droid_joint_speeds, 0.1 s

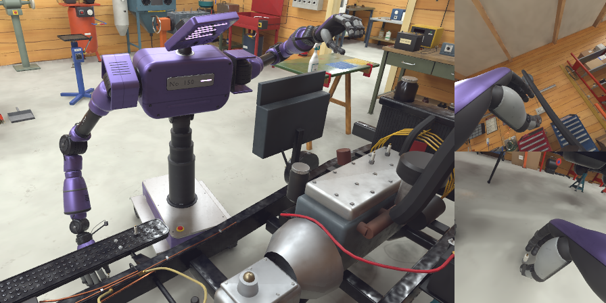R joints -24 29 -9 65 -27 13 82, 238 -560 52, 4 35 -94, 96 -27 -5, 48, tips 27 45 217, 37 119 219, 7 119 219, -22 120 213, -48 123 191. L joints 97 122 -54 135 56 -16 63, 566 631 1379, 91 -15 -38, -39 -7 -92, 66, tips 26 -36 218, 37 -128 220, 7 -127 219, -22 -129 213, -48 -132 191. Torso joints 294. Camera 1799 -675 1677, -77 43 -47, 46 88 5

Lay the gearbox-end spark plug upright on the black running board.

[-0.15, -0.46, 0.43, 0.37, -0.75, -0.52, -0.16, 0.71, 0.000, 0.000, 0.000, 0.000, 0.000, 0.000, 0.000, 0.000, 0.000, 0.000, 0.000, 0.000, 0.000, 0.000, 0.000, -0.03, 0.01, 0.04, -0.01, 0.03, 0.01, -0.01, 0.61, 0.000, 0.000, 0.000, 0.000, 0.000, 0.000, 0.000, 0.000, 0.000, 0.000, 0.000, 0.000, 0.000, 0.000, 0.000, -0.010]
